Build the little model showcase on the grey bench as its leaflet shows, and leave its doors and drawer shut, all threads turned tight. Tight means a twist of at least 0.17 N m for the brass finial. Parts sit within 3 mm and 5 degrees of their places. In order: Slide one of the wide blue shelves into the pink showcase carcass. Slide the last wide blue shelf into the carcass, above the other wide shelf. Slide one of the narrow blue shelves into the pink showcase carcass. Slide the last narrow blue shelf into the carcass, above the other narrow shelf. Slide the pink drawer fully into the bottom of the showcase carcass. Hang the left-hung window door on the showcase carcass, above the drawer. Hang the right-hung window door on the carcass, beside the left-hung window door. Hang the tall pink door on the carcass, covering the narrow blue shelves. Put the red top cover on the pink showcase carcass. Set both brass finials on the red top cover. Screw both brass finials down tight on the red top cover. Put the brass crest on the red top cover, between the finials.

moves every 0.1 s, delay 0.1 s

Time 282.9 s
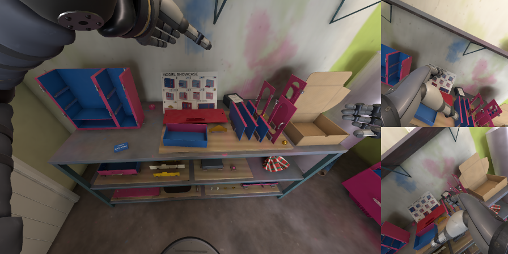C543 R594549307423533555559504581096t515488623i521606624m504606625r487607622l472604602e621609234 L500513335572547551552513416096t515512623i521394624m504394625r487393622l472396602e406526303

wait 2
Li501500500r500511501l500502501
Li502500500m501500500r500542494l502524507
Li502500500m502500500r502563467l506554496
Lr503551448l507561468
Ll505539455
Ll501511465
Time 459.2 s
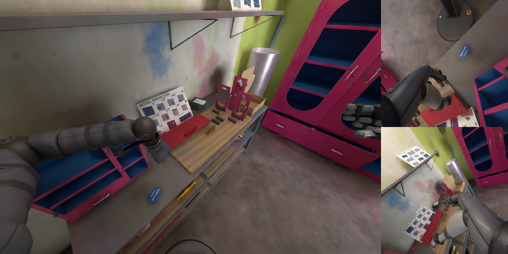C543 R594549306423533555559504581096t515488623i521606624m504606625r487607622l472604602e621609230 L460623338466570563445431547030t515476624i524431625m506431625r490460566l479461560e393571302

B500500417
B500500418
B500500420
L499500499 B500500423
B500500426
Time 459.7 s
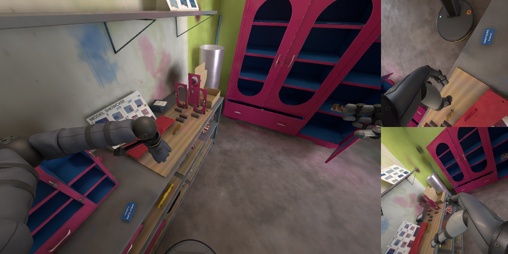C543 R594549306423533555559504581096t515488623i521606624m504606625r487607622l472604602e621609230 L460623338466570563445431547030t515476624i524431625m506431625r490460566l479461560e393571302

B500500430
B500500435
B500500441
B500500447
B500500453
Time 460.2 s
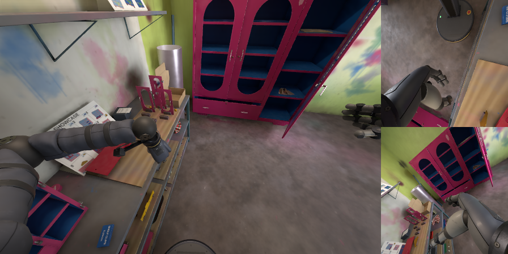C543 R594549306423533555559504581096t515488623i521606624m504606625r487607622l472604602e621609233 L460623338466570563445431547030t515476624i524431625m506431625r490460566l479461560e391571299

L499500500 B500500460
R499499501 B500500467
B500500474
L499500500 B500500482
R499500501 L498500499 B500500491
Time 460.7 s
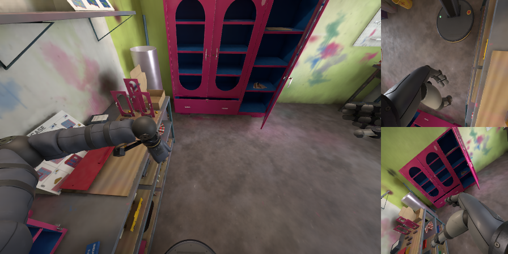C543 R594549306423533555559504581096t515488623i521606624m504606625r487607622l472604602e621609233 L460623338466570563445431547030t515476624i524431625m506431625r490460566l479461560e391571299

B502500498
R498500500 B507500500
B515500500
B523500500
B532500500
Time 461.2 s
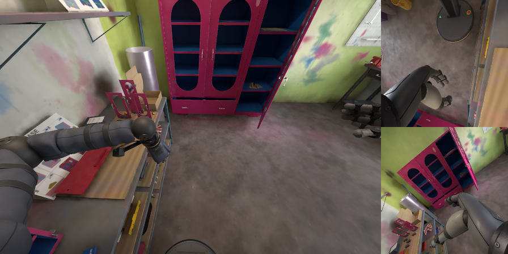C543 R594549307423533555559503581096t515488623i521606624m504606625r487607622l472604602e621609236 L460622338467570563445431547030t515476624i524431625m506431625r490460566l479461560e391571301

B540500500
B546500500
B552500500
B558500500
B562500499
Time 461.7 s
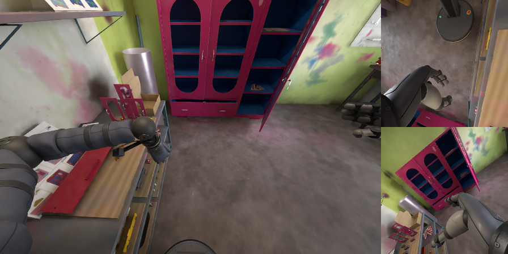C543 R594549307423533555559504581096t515488623i521606624m504606625r487607622l472604602e621609234 L460623338467570563445431547030t515476624i524431625m506431625r490460566l479461560e390571299

B565500499
B568500499
B570500500
B571500500
B570500499
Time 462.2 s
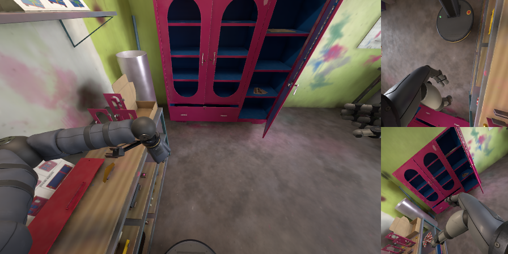C543 R594549307423533555559504581096t515488623i521606624m504606625r487607622l472604602e621609234 L460623338467570563445431547030t515476624i524431625m506431625r490460566l479461560e390571298

B568500499
B566500499
B562500500
B558500500
B552500500
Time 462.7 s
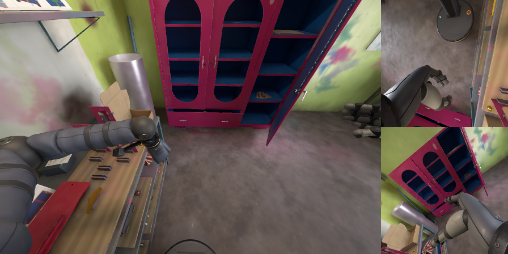C543 R594549306423533555559504581096t515488623i521606624m504606625r487607622l472604602e621609236 L460623338466570563445431547030t515476624i524431625m506431625r490460566l479461560e390571301

B546500499
B539500499
B532500500
B523500500
L500499498 B515500500
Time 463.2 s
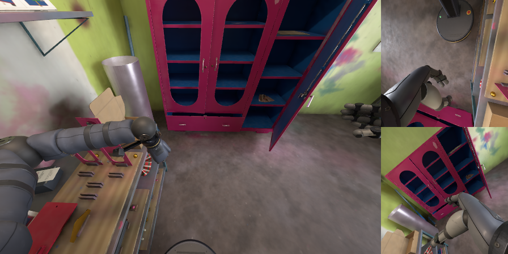C543 R594549306423533555559504581096t515488623i521606624m504606625r487607622l472604602e621609234 L460623337466570563445431548030t515476624i524431625m506431625r490460566l479461560e390571298

B507500500
B502500506
B499500518
B499500533
R498500501 L498500500 B500500547
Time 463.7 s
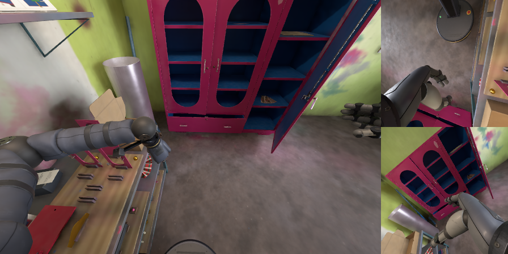C543 R594549307423533555559504581096t515488623i521606624m504606625r487607622l472604602e621609234 L460623338466570563445431547030t515476624i524431625m506431625r490460566l479461560e390571299

L497501501 B500500558
R498500502 B500500566
B500500571
R499499499 B500500573
B500500571
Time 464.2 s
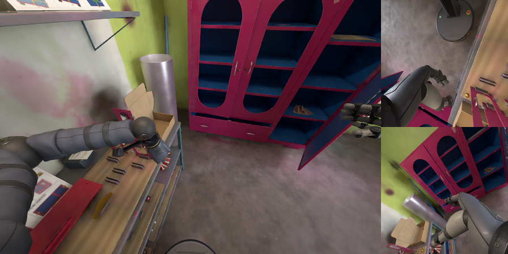C543 R594549307423533555559504581096t515488623i521606624m504606625r487607622l472604602e621609237 L459623338466570563445431547030t515476624i524431625m506431625r490460566l479461560e388571295

B500500567
L500500500 B500500560
B500500549
R501500499 B500500536
R502500498 B500500522
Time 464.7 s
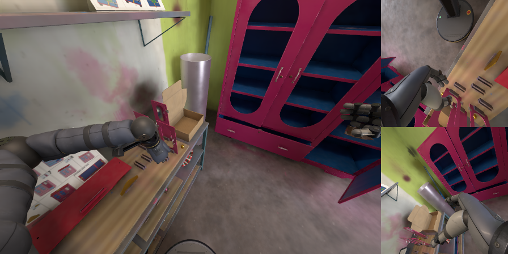C543 R593549307423533555559504581096t515488623i521606624m504606625r487607622l472604602e621609235 L459623338467570563445431547030t515476624i524431625m506431625r490460566l479461560e390571297

L502499500 B500500509
R502500499
L502500500
hold
hold
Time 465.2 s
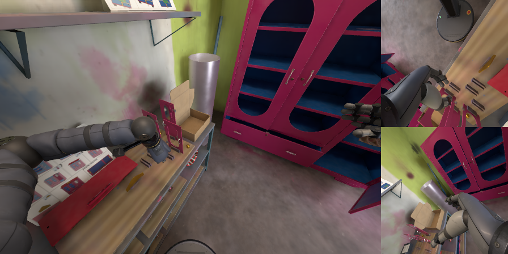C543 R594549307423533555559504581096t515488623i521606624m504606625r487607622l472604602e621609234 L460623338466570563445431547030t515476624i524431625m506431625r490460566l479461560e390571298

hold
L501499502500499499500
L504497508502495497500
L509492519504487494500e507505505
L513487532505478489500e513510508
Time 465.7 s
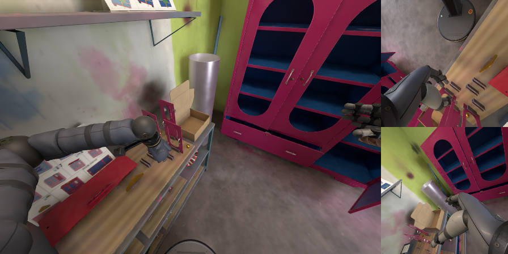C543 R594549307423533555559504581096t515488623i521606624m504606625r487607622l472604602e621609234 L461622340465570562440432543030t515476624i524431625m506431625r490460566l479461560e392572299

L517483542505471483500e516513509
L519480548505465478500e519515510
L518478552504459475500e522518510
L515479553501456472500e525519510
L511483552498455469500e525521508
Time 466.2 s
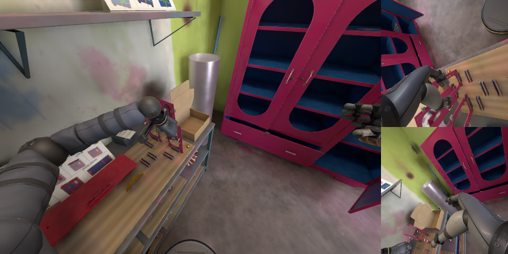C543 R594549307423533555559504581096t515488623i521606624m504606625r487607622l472604602e621609233 L469613361458579545411455496030t515476624i524431625m506431625r490460566l479461560e400578304

L506488548496455469500e524522505
L501495541493458471500e523521503
L498500534492464474500e520518502
L497505527492470478500e517516500
L497506519494478484500e513512500
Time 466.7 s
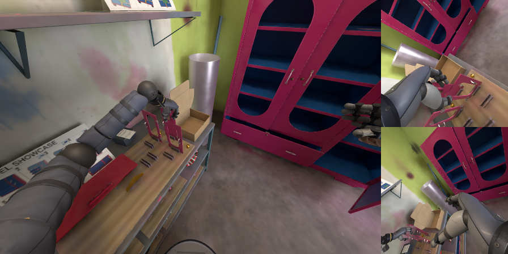C543 R594549307423533555559504581096t515488623i521606624m504606625r487607622l472604602e621609234 L473609385489599508433498426030t515476624i524431625m506431625r490460566l479461560e415590307

L498505510496487491500
L499502504499494496500
L500500501500498499500
hold
hold
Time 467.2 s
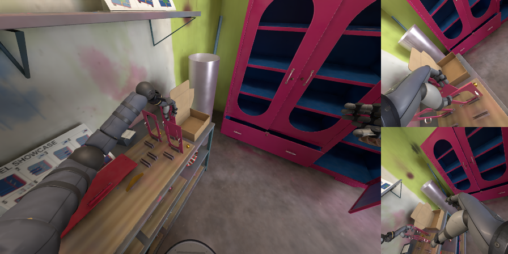C543 R594549307423533555559504581096t515488623i521606624m504606625r487607622l472604602e621609234 L473611389501600501447501415030t515476624i524431625m506431625r490460566l479461560e417592307

L500503500t500499500i500503500m500503500
L499508500t500497500i500504500m500504500
L499514500
L499518500501500500500t501500500i500501500m500501500
L500520500t501496499i500503499m500503499r500500499l500500499
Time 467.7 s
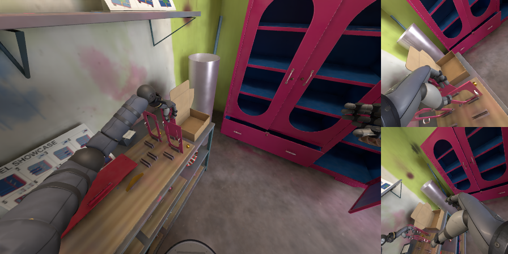C543 R594549307423533555559504581096t515488623i521606624m504606625r487607622l472604602e621609234 L473616389501600502447502415024t515474624i524434625m506434625r490460566l479461560e417594306

L500518500t500498500i500501500m500501500r500500499l500501500
L500513500t500497500i500502500m500502500l501500500
L500509500t500493499i499503500m500503499r500500498l500500498
Lt500500501i500499500m500499500r500500501l500500501
Lr500500501l500500501
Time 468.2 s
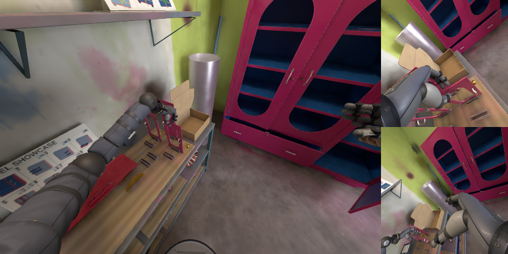C543 R594549307423533555559504581096t515488623i521606624m504606625r487607622l472604602e621609234 L473623389501600502447502415015t516468623i523437625m506437625r490460565l479461558e417597304

Lt499500501i500503500m500503501
Lt500495500
Lt500494500m500505500
Lt500495500i500504500m500506500
Lt500495500i500504500m500506500
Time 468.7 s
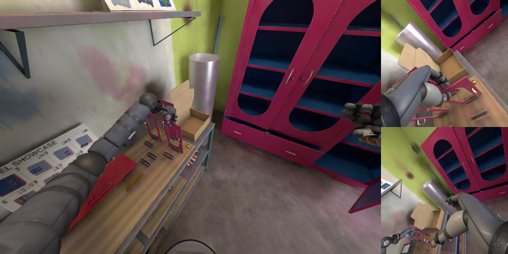C543 R594549307423533555559504581096t515488623i521606624m504606625r487607622l472604602e621609234 L473623389501600502447502415009t515465625i523441625m506442626r490460566l479461560e417597304

Lt500495500i500504500m500506500
Lt500495500i500505500m500506500
Li500505500m500502499
Lt500500499i500505500m500501499
Lt500493498i500501499m500504498l500500499
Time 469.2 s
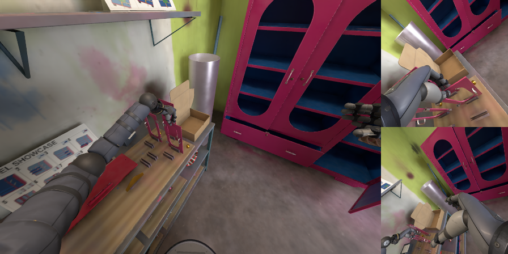C543 R594549307423533555559504581096t515488623i521606624m504606625r487607622l472604602e621609234 L473623389501600502447502415001t515462625i524447626m506446626r490460566l479461560e417597304

Lt501487496i499502498m500506497r500500497l500500498
Lt502482494i499504497m499508496l501500497
Lt501484495r500500497
Lt501486495r500500497l501499497
Li498506498r500500497
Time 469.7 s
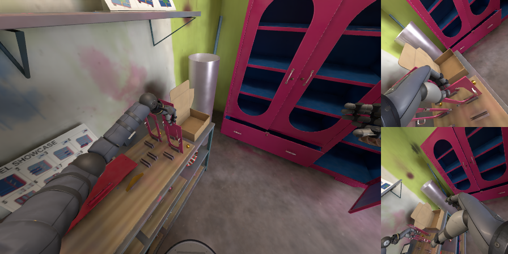C543 R594549307423533555559504581096t515488623i521606624m504606625r487607622l472604602e621609234 L473623389501600502447502415000t515460625i524446625m506447626r490460562l479461556e417597304

Lr500500497l500500498
Lr500500497l500500498
hold
L500497500r500499497l500499498
L500493500
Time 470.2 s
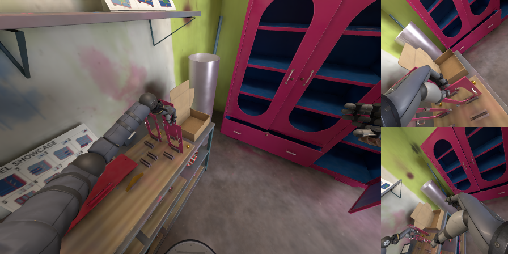C543 R594549307423533555559504581096t515488623i521606624m504606625r487607622l472604602e621609234 L473623389501600502447502415000t515460625i523446625m506447626r491460558l479460553e417597304

L500486500
L499480499r499499499l500499499
L498474498
L497471496
L491469492500499500500r500498499
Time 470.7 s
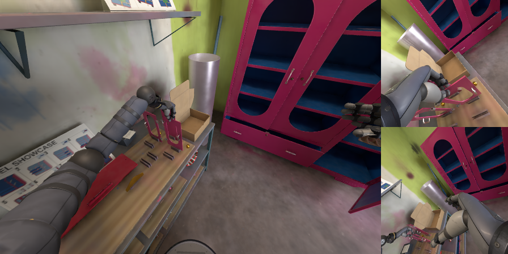C543 R594549307423533555559504581096t515488623i521606624m504606625r487607622l472604602e621609233 L472613389501600502447502415000t515460625i523446625m506447626r490458557l478459552e417594306

L485471487499498501500
L480473483499497501500
L479477482499497500500
L483483485499498500500
L489489491
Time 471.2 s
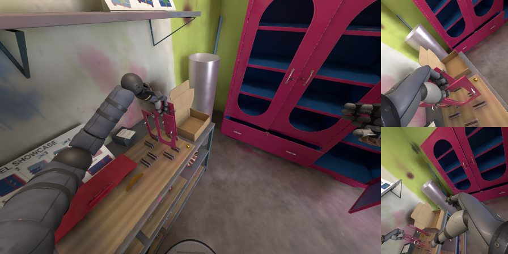C543 R594549307423533555559504581096t515488623i521606624m504606625r487607622l472604602e621609234 L463599380500600501451501413000t515460625i523446625m506447626r490457556l478458551e408589304

L496495496
hold
L500499500
hold
L500499499500499500500
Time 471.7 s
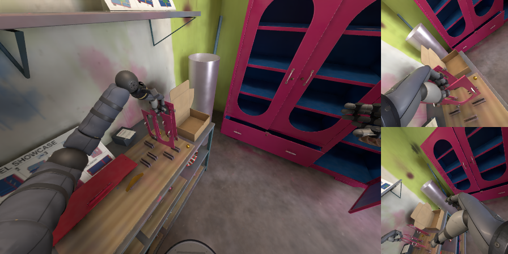C543 R594549307423533555559504581096t515488623i521606624m504606625r487607622l472604602e621609233 L461597379500600501451501413000t515460625i523446625m506447626r490457556l478458551e407589303

hold
B500500502
B500500509
B500500519
B500500529
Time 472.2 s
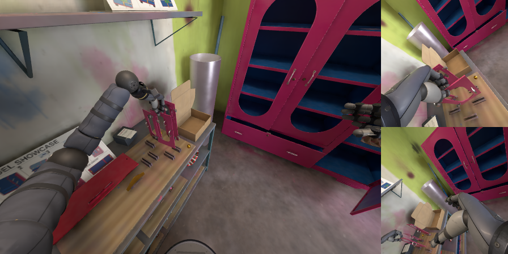C543 R594549307423533555559504581096t515488623i521606624m504606625r487607622l472604602e621609234 L461597379500600501452500412000t515460625i523446625m506447626r490457556l478458551e407589304

L497500500 B500500537
B500500545
R498500500 L498499499 B500500553
R499500500 L499499499 B500500560
B500500566
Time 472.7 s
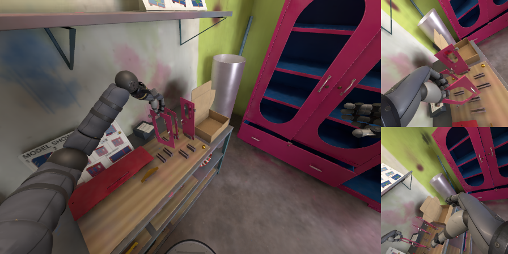C543 R593549307423533555559504581096t515488623i521606624m504606625r487607622l472604602e621609233 L461598379500600501452500412000t515460625i523446625m506447626r490457556l478458551e407589303

R499499500 B500500571
L498499500 B500500575
B500500578
Lm500507497 B500500581
B500500581
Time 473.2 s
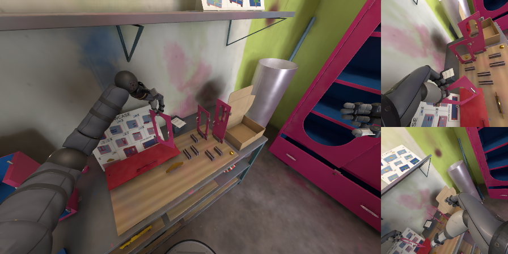C543 R593549307423533555559504581096t515488623i521606624m504606625r487607622l472604602e621608233 L461598379500600501452500412000t515460625i523446625m506447626r490457556l478458551e407589303

B500500581
B500500579
B500500577
B500500572
B500500567
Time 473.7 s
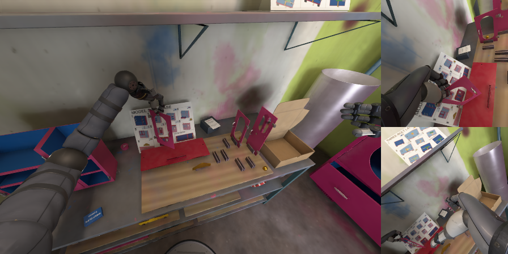C543 R593549307423533555559504581096t515488623i521606624m504606625r487607622l472604602e621608233 L461598379500600501452501412000t515460625i523446625m506447626r490457556l478458551e407589303

L501499499 B500500562
B500500555
B500500547
R501500499 L501499499 B500500539
B500500530
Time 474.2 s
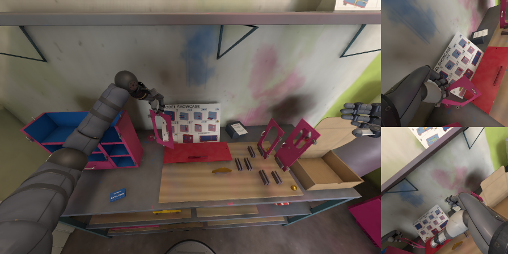C543 R593549307423533555559504581096t515488623i521606624m504606625r487607622l472604602e622608233 L461598379500600501452501412000t515460625i523446625m506447626r490457556l478458551e407589303

L502499500 B500500521
B500500511
R502500498 L502499500
hold
hold
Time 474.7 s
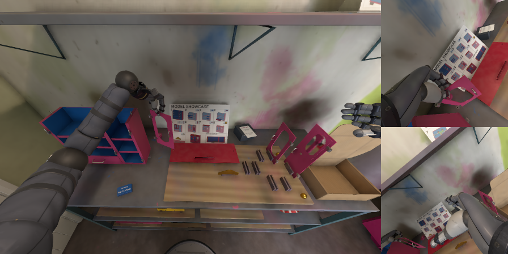C543 R594549306423533555559504581096t515488623i521606624m504606625r487607622l472604602e621609234 L461598379500600501452501412000t515460625i523446625m506447626r490457556l478458551e407589303

R500500500
hold
hold
hold
hold
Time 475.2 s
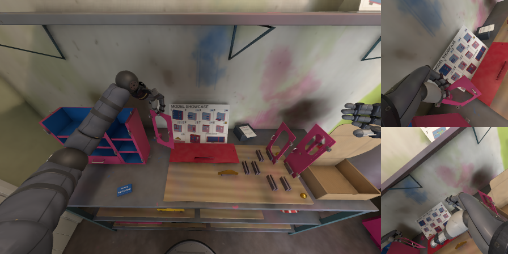C543 R594549307423533555559504581096t515488623i521606624m504606625r487607622l472604602e621609233 L461598379500600501452501412000t515460625i523446625m506447626r490457556l478458551e407589303

L499498495500499500500
L496496489500497499500
L492494480500495498500
L489492472501493498500
L484490464501491497500
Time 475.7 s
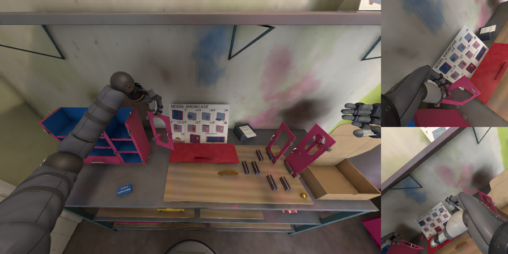C543 R594549307423533555559504581096t515488623i521606624m504606625r487607622l472604602e621609233 L459596373501600501457502410000t515460625i523446625m506447626r490457556l478458551e404590301

L480487459500490497500
L476487456500489497500
L472488457500489497500
L467490460499489497500
L462492465499490497500
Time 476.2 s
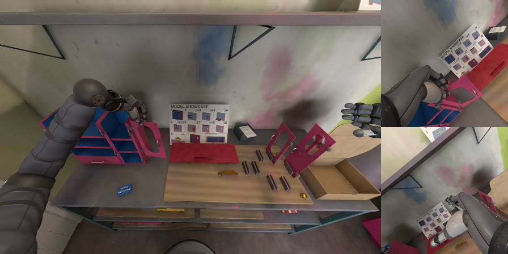C543 R594549307423533555559504581096t515488623i521606624m504606625r487607622l472604602e621609234 L445589349507600504478505403000t515460625i523446625m506447626r490457556l478458551e386592284

L457494472499492498500
L453496478499494499500
L450498485499496499500
L448499491500497500500
L447501497500498500500
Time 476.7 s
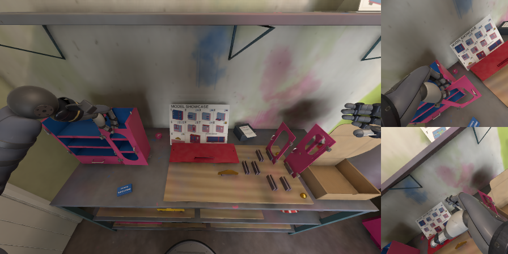C543 R594549307423533555559504581096t515488623i521606624m504606625r487607622l472604602e621609234 L419588339509599504489506401000t515460625i523446625m506447626r490457556l478458551e370586260

L447502501499499501500e491495472
L447503505499500501500
L447503508499501501500
L448504510499502502500
L448504511500502502500
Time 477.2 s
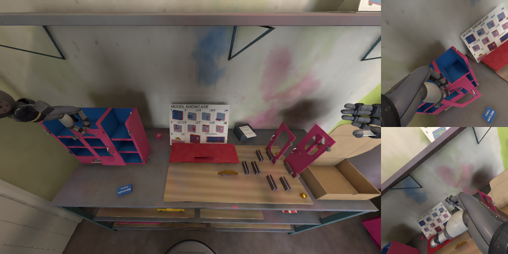C543 R594549307423533555559504581096t515488623i521606624m504606625r487607622l472604602e621609233 L393590341508600503488504401000t515460625i523446625m506447626r490457556l478458551e367585251

L448504512500502502500
L448504513500502503500
L449504514500502503500
L450504514499503502500
L451504514499503502500
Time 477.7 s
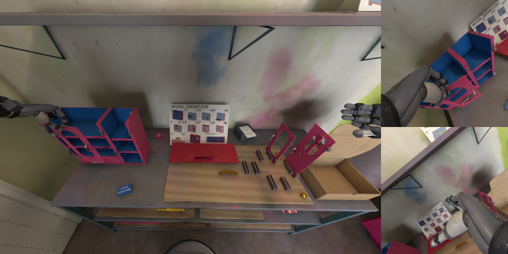C543 R594549307423533555559504581096t515488623i521606624m504606625r487607622l472604602e621609234 L362593349505600502483502402000t515460625i523446625m506447626r490457556l478458551e366580255

L453504514500502503500
L461504512500502502500
L469502510500502502500
L479501507
L487500504500501501500
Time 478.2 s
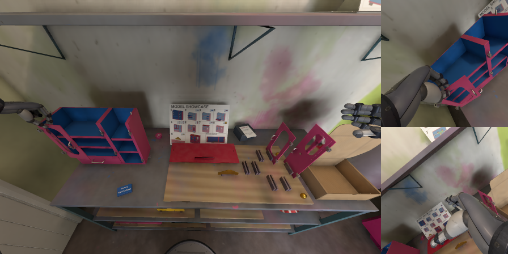C543 R594549307423533555559504581096t515488623i521606624m504606625r487607622l472604602e621609233 L342595355502600501479502402000t515460625i523446625m506447626r490457556l478458551e370576268

L494500502500501501500
hold
hold
hold
L501499501
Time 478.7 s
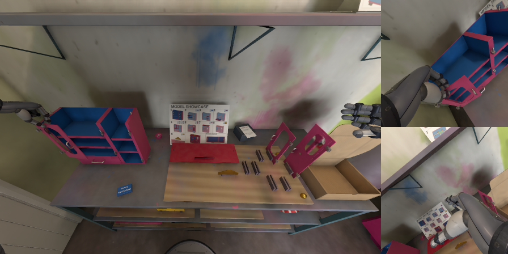C543 R594549307423533555559504581096t515488623i521606624m504606625r487607622l472604602e621609233 L340595355502600501478501402000t515460625i523446625m506447626r490457556l478458551e370575270

L501499502
L501499505501500500500
L501500507
L501500508501500501500
L501500507501499501500
